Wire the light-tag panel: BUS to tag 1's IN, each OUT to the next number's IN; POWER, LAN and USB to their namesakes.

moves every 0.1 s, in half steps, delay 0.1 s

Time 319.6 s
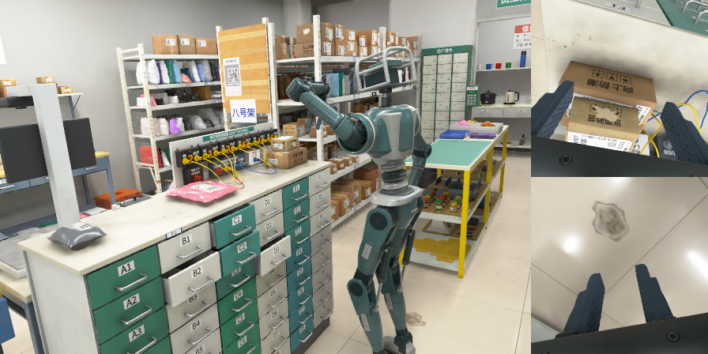C514 R691735789500600500405500468034e715610800 L557567762476596517441500419090e534513686

done
